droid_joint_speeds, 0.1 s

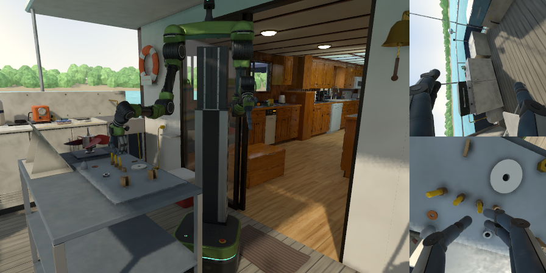R joints 12 15 83 -40 -95 -95, 533 -391 113, 0 0 -100, 20 98 0, 20, tips 0 -19 145, 12 18 147, -12 18 147. L joints 13 -14 140 0 -98 0, 496 313 331, 91 20 -37, -36 -8 -93, 126, tips 0 75 145, 12 -74 147, -12 -74 147. Torso joints 798. Base. Camera 1697 360 456, -96 -22 -20, -23 97 0

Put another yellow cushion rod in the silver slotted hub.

[-0.01, -0.02, -0.08, 0.01, 0.07, 0.07, 0.84, 0.000, 0.000, 0.000, 0.000, 0.000, 0.000, 0.000, 0.000, 0.000, 0.00, 0.00, 0.00, 0.00, 0.00, 0.00, 0.00, 0.000, 0.000, 0.000, 0.000, 0.000, 0.000, 0.000, 0.000, 0.000, 0.000, 0.000, 0.000, 0.00]
